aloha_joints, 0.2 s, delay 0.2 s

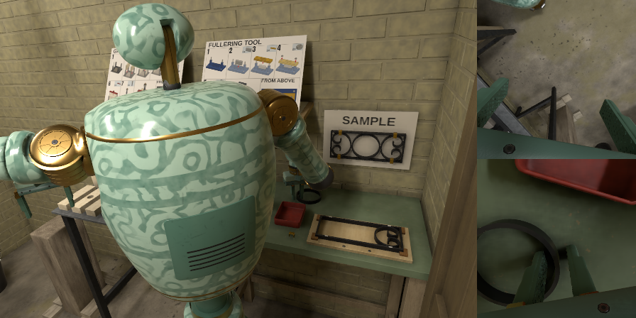R joints 5 34 8 76 66 -105 35, 347 -507 13, -1 0 -100, 28 96 0, 25. L joints 132 79 -144 123 114 -88 66, 335 387 260, 0 0 -100, 0 100 0, 110. Torso joints 487. Base. Camera -638 107 741, 85 -31 -42, -38 -92 -9
[2.302, 1.379, -2.517, 2.142, 1.984, -1.531, 1.158, 1.00, 0.091, 0.591, 0.148, 1.330, 1.147, -1.832, 0.602, 0.23, 0.487, 0.000, 0.000, 0.000]

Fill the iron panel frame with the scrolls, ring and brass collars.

[2.302, 1.378, -2.517, 2.142, 1.984, -1.531, 1.158, 1.00, 0.093, 0.591, 0.147, 1.328, 1.147, -1.832, 0.601, 0.00, 0.487, 0.000, 0.000, 0.000]
